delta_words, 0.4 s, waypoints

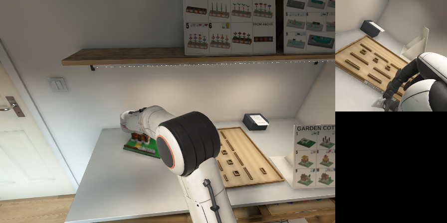R 37 602 591, 27 96 9, 95 -28 11, 0, tips 24 71 171, 31 88 176, 8 51 102, -13 47 96, -28 49 86. Base. Camera 705, 0 54 84, 100 0 0

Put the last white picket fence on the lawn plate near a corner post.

R left 91 up 19 away 20 ccw 16t503511495i499489496m500499500r500500500l501500500 B500500500
